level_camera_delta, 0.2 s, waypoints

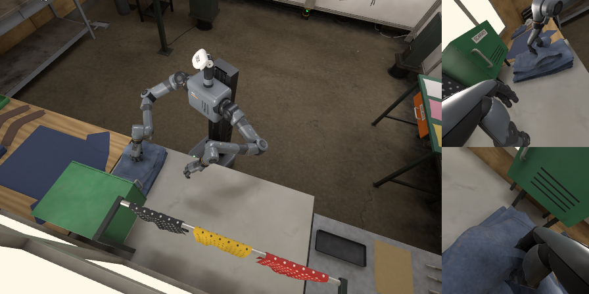R -487 1367 717, 2 100 7, -30 7 -95, 17, tips 8 27 124, 25 58 125, 6 62 126, -14 65 121. L -103 1248 569, 0 100 1, 97 0 24, 62, tips 17 -7 123, 27 -86 124, 6 -86 124, -16 -86 121. Base. Camera 2290, 4 86 51, 100 -5 0

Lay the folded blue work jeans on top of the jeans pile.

R502513503496500501485t514546479i498477489m500483492r500495499 L500500500500500500499t500499500i500501500m500501500r500501500 B500500500
